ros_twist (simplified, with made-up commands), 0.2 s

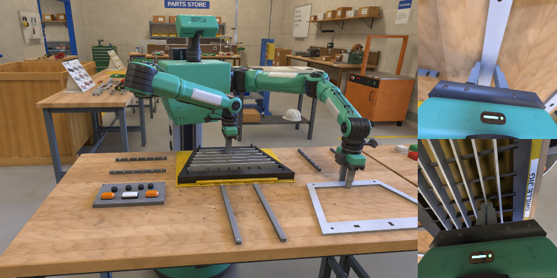R 424 33 39, 0 0 -100, -97 25 0, 3. L 759 349 7, 0 -1 -100, 97 -25 1, 31. Base. Camera 1454 -451 509, -88 34 -34, 35 94 1

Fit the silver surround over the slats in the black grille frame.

right_twist: {linear: {x: 0.005, y: 0.000, z: -0.003}, angular: {x: -0.01, y: 0.01, z: 0.00}}
right_gripper: {position: 0.016}
left_twist: {linear: {x: 0.000, y: 0.000, z: 0.000}, angular: {x: 0.00, y: 0.00, z: 0.00}}
left_gripper: {position: 0.018}
cmd_vel: {linear: {x: 0.000, y: 0.000}, angular: {z: 0.00}}
